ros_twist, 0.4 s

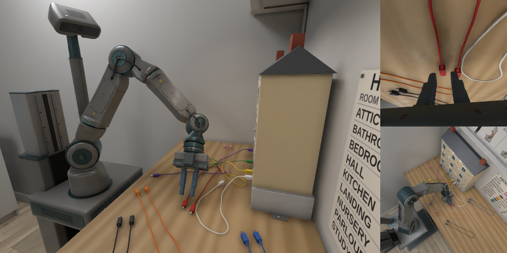R 500 -40 916, 3 -60 -80, 100 6 0, 23. Base. Camera 680 -521 1268, -31 91 -26, 95 32 -2

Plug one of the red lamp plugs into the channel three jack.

twist: {linear: {x: -0.001, y: -0.026, z: -0.035}, angular: {x: 0.00, y: 0.00, z: 0.02}}
gripper: {position: 0.023}
cmd_vel: {linear: {x: 0.000, y: 0.000}, angular: {z: 0.000}}
